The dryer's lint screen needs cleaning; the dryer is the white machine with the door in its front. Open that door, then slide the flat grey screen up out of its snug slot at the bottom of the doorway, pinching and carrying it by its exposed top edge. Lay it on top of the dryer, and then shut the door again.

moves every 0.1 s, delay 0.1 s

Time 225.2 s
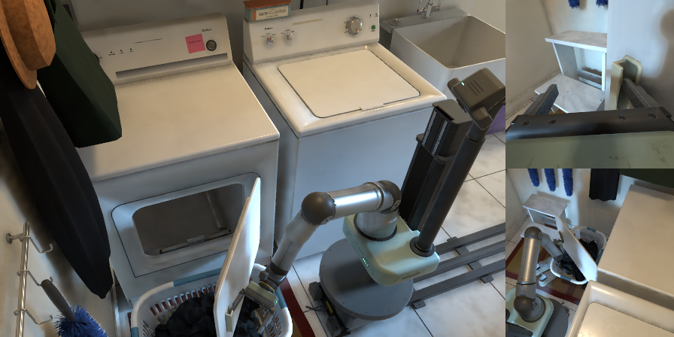C543 R487830407445524420418499557110e544729448

R511486516504506494460
R508483511507509490460
R504483506508510488460
R503482505508511488470
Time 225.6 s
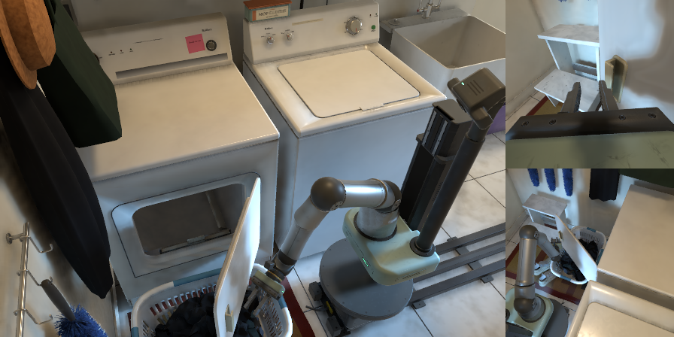C543 R492823415440537429425504566019e550716451

R503482505509511488500
R504481506509511488500
R504482506509511487500
R503482505509511487500
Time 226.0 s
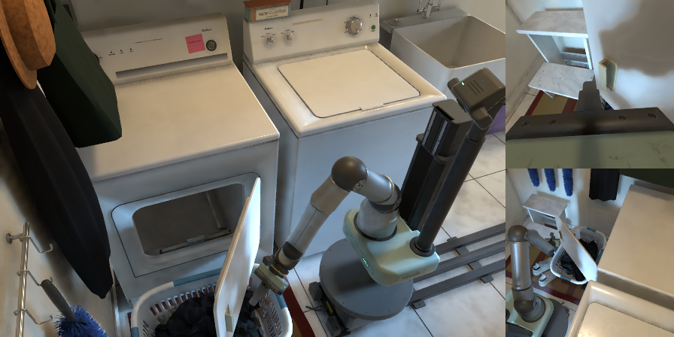C543 R494815418438556445438507578000e564700456

R504481505509511488500
R505481506509511488500
R504481506509511488500
R504479506509510487500
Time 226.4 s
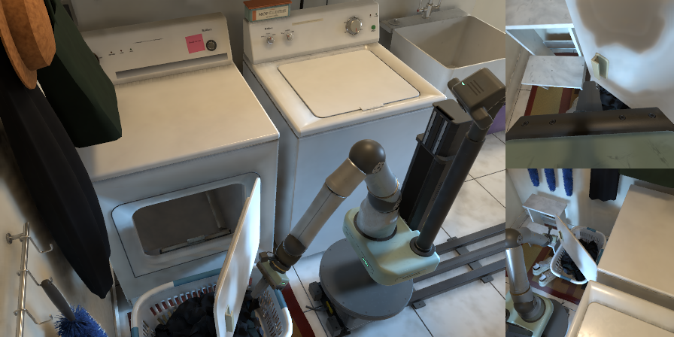C543 R495806420443574464453507588000e576690462

R503476506509509487500
R500471507510507486500
R498465505510505485500
R492458505509500486500
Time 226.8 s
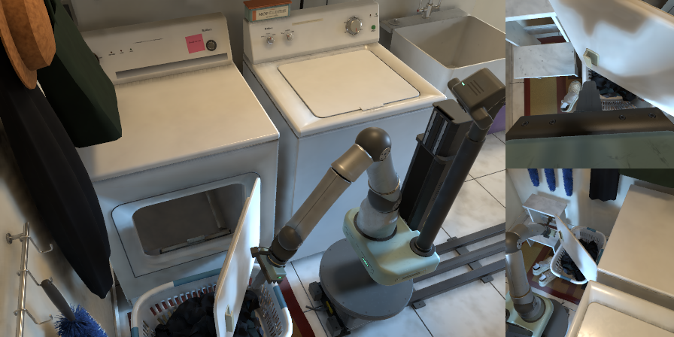C543 R496794423456588482466502594000e581685469

R488454503508495486500
R482454503507492486500
R477457502506491487500
R467466504505492488500
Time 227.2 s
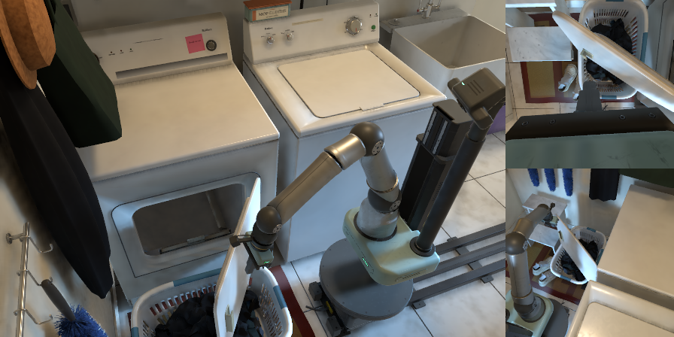C543 R490774424476597490459499591000e577685475

R458477505505495488500
R452490505505499489500
R450502505505501491500
R456520506504504493500
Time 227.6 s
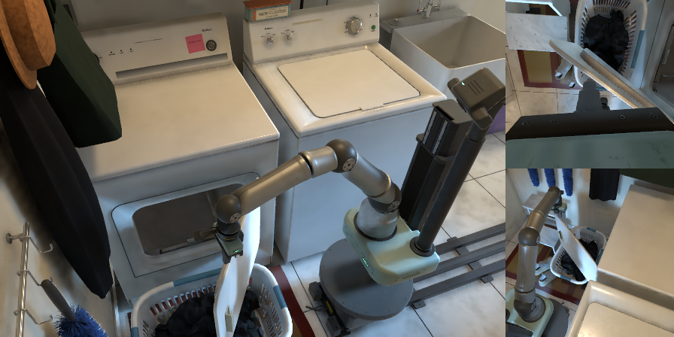C543 R472764426494600497454500589000e559697471

R467535505503508495500
R485542501501509498500
R501542498500508500500
R516527496500505501500
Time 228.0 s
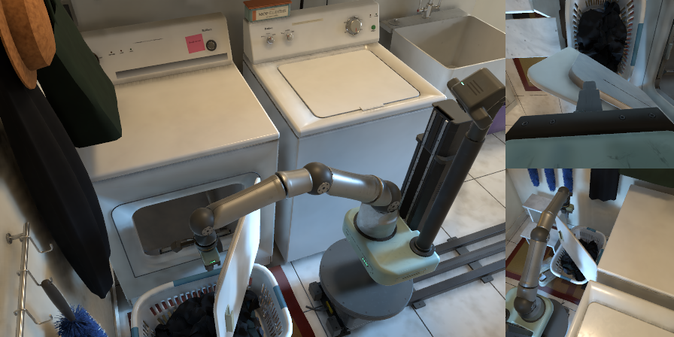C543 R461779427500600500464500593000e543715466

R525514493500503501500
R530503492
R532502492
R540500491
